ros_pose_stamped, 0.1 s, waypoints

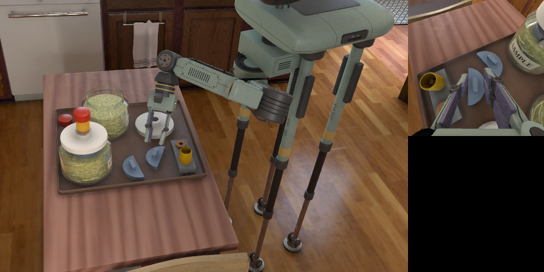R 647 91 94, 41 44 -80, 74 -67 0, 32. Base. Camera 1155 1118 1060, -43 -64 -64, -86 50 9
pose: {position: {x: 0.6469, y: 0.0909, z: 0.0936}, orientation: {x: -0.867, y: -0.385, z: -0.291, w: 0.127}}
gripper: {position: 0.0320}
base: {forward: 0.0000, left: 0.0000, turn_left: 0.000}

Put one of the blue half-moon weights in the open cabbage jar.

pose: {position: {x: 0.6462, y: 0.0922, z: 0.0826}, orientation: {x: -0.860, y: -0.399, z: -0.288, w: 0.132}}
base: {forward: 0.0004, left: -0.0005, turn_left: 0.000}
